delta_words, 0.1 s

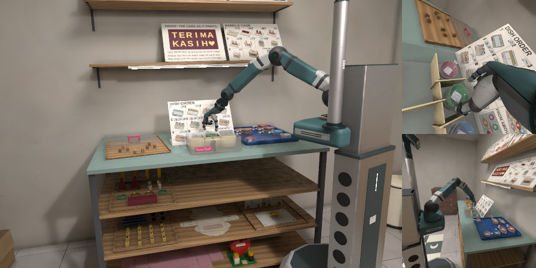R 47 351 1722, 0 100 -2, -81 2 58, 46, tips 15 5 125, 15 89 125, 7 44 74. Base. Camera 466, -1 22 98, 100 3 0

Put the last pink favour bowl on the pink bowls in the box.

R right 20 up 6 away 5 cw 1 open 4t500497500i500503500m500500500 B500500500
